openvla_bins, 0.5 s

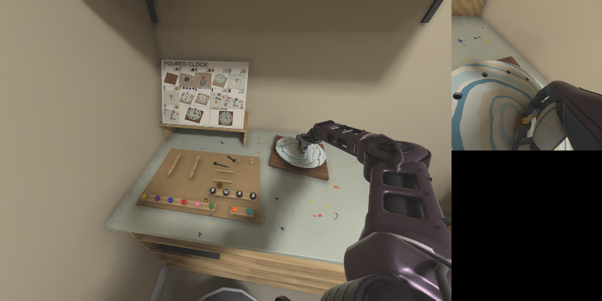R 369 -6 746, 1 75 66, 15 -65 75, 12, tips 14 20 91, 15 52 92, 6 38 53, -9 36 47, -18 35 43. Base. Head -18 41. Camera 534, 0 -75 -66

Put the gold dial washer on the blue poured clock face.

128 129 130 128 128 128 0 128 128 128 128 128 128 128 128 128 128 128 128 128 128 128 128 128 128 128 128
